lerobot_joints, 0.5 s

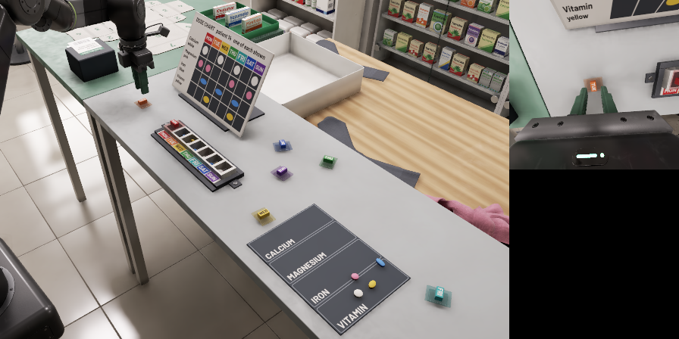R joints -34 63 42 0 74 42, 674 337 61, 0 0 -100, -14 -99 0, 25. Torso joints 461. Base. Camera 80 -722 729, 54 55 -64, 71 -70 -1
{"j1.pos": -34.1, "j2.pos": 63.2, "j3.pos": 42.2, "j4.pos": 0.1, "j5.pos": 74.4, "j6.pos": 41.8, "grip.pos": 23, "t1.pos": 461.2, "forward.pos": 0.0, "left.pos": 0.0, "turn_left.pos": 0.0}

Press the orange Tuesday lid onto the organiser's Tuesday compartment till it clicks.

{"j1.pos": -34.4, "j2.pos": 65.2, "j3.pos": 43.9, "j4.pos": 0.1, "j5.pos": 70.8, "j6.pos": 39.2, "grip.pos": 23, "t1.pos": 461.2, "forward.pos": 0.0, "left.pos": 0.0, "turn_left.pos": 0.0}
